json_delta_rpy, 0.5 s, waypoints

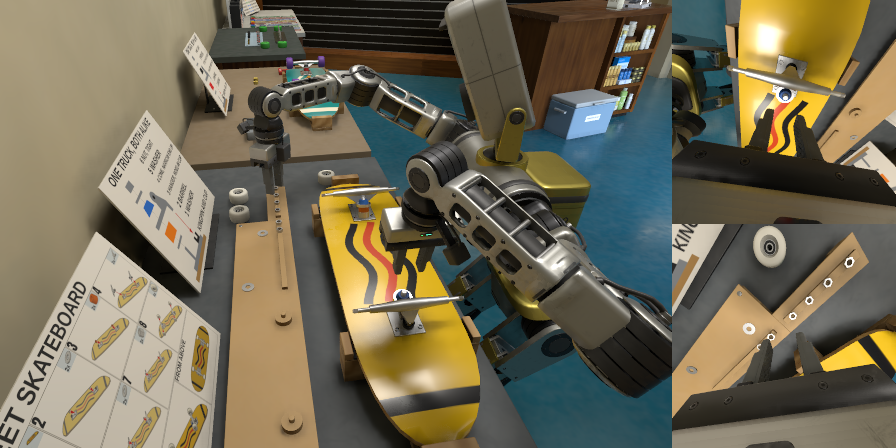R 533 -146 135, -1 0 -100, -44 -90 0, 34. L 282 257 194, 3 -26 -96, 99 11 0, 29. Base. Camera 432 802 645, -4 -83 -56, -100 6 -1

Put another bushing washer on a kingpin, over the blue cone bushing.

{"right": {"position": {"x": 32.3, "y": 66.9, "z": -46.0}, "rotation": {"roll": -0.1, "pitch": -0.3, "yaw": -12.6}}, "left": {"position": {"x": -0.4, "y": 0.2, "z": 9.7}, "rotation": {"roll": 0.0, "pitch": 0.1, "yaw": 0.0}}}
